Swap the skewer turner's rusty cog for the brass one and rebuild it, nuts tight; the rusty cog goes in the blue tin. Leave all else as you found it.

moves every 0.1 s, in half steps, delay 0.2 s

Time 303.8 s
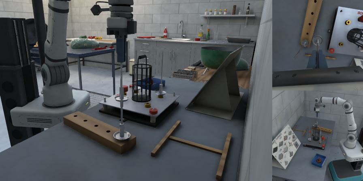C518 R491530416500600500530500596006e422465478

R561518580
R557518575
R553516568
R537510550
R525506532
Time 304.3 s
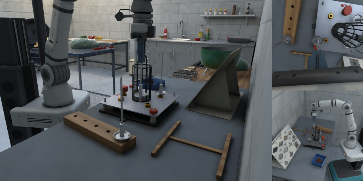C518 R505534435500600500530500596006e427465483

R513502515
hold
R501500502
hold
hold
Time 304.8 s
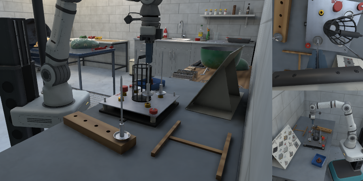C518 R510535441500600500530500596006e428466484

R500502500
R500506500
R500510500
R500510500
R500510500
R500510500
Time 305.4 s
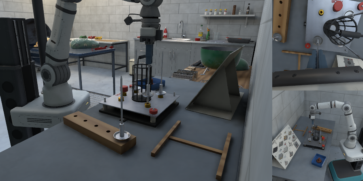C518 R510537441500600500530500596006e429466484

R500510500
R500510500
R500510500
R500510500
R500510500
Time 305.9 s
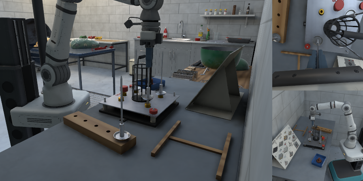C518 R511540441500600500530500596006e429466484

R500510500
R500510500
R500510500
R500510500
R500510500
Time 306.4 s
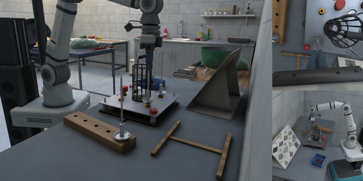C518 R511543441500600500530500596006e430466483

R498508501
hold
R500500500
hold
hold
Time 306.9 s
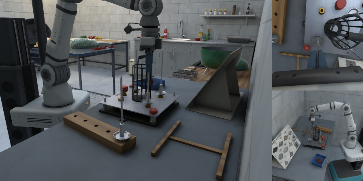C518 R510544441500600500530500596006e430466483

hold
hold
hold
R500500500500500500517
hold
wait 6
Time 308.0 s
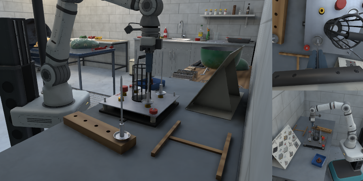C518 R511544441500600500530500596008e430466483

hold
hold
hold
hold
hold
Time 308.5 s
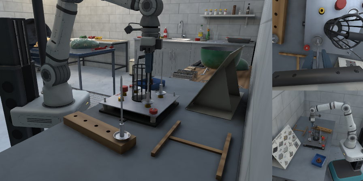C518 R511544441500600500529500596023e430466483

hold
R500486500
R500472500
R498454501
R497442500
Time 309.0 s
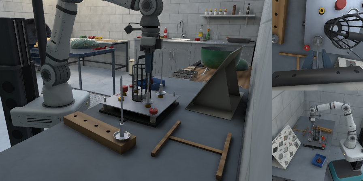C518 R511541441500600500530500596023e429466484

R499434498
R499432498
R495428486
R485428469
R471450435
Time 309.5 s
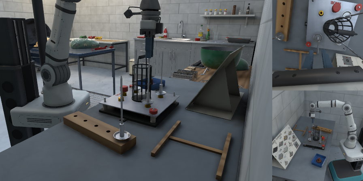C518 R510526441500600500530500596023e428466484

R459480407
R453508387
R451526381
R448538380
R449542382
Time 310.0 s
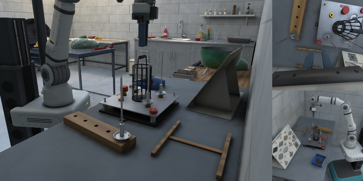C518 R500520416500600500530500596023e428468475

R453538391
R460534404
R471526430
R481516455
R490508478
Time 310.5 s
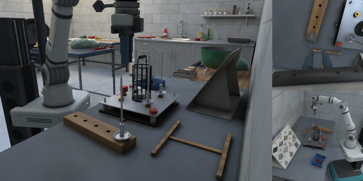C518 R488530390500600501530500596023e429473462

R495502489
hold
hold
hold
R500516500
